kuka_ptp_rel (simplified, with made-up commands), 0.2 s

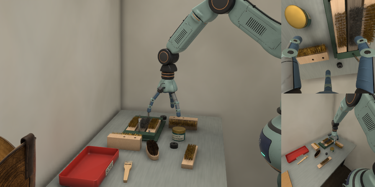R joints 27 44 91 3 41 15, 487 -256 100, 0 0 -100, 72 -70 0, 142, tips 0 -82 147, 71 41 146, -71 41 147. Torso joints 318. Base. Camera 357 1185 529, 17 -96 -24, -98 -18 1

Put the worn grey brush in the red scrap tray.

PTP_REL {A1 -3.36, A2 3.55, A3 -6.72, A4 -0.76, A5 3.20, A6 -16.66}
